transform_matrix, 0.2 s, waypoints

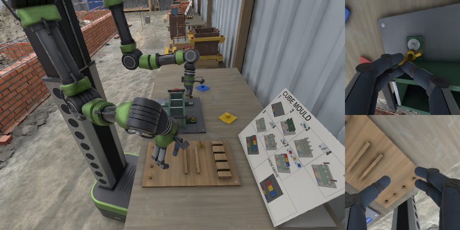R 494 -323 1013, 0 0 -100, -42 -91 0, 39, tips 0 -29 145, 12 28 147, -12 28 146. L 446 233 934, -9 31 -95, 1 -95 -31, 0, tips 0 5 144, 12 -6 146, -12 -3 144. Base. Camera 638 -702 1500, -25 76 -60, 96 27 -6
right matrix: 0.908 -0.419 0.005 0.494 -0.420 -0.908 0.001 -0.323 0.004 -0.003 -1.000 1.013; gripper: 0.039; thumb: 0.000 -0.029 0.145; index: 0.012 0.028 0.147; middle: -0.012 0.028 0.146
left matrix: 0.996 0.012 -0.091 0.446 0.040 -0.950 0.311 0.233 -0.083 -0.313 -0.946 0.934; gripper: 0.000; thumb: 0.000 0.005 0.144; index: 0.012 -0.006 0.146; middle: -0.012 -0.003 0.144
base: 0.000 0.000 0.000

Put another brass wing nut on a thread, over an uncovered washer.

right matrix: 0.908 -0.419 0.004 0.494 -0.419 -0.908 0.001 -0.323 0.003 -0.003 -1.000 1.013; thumb: 0.000 -0.028 0.145; index: 0.012 0.029 0.147
left matrix: 0.996 0.018 -0.087 0.446 0.044 -0.948 0.314 0.238 -0.077 -0.317 -0.945 0.908; thumb: 0.000 -0.005 0.139; index: 0.012 0.004 0.140; middle: -0.012 0.002 0.142
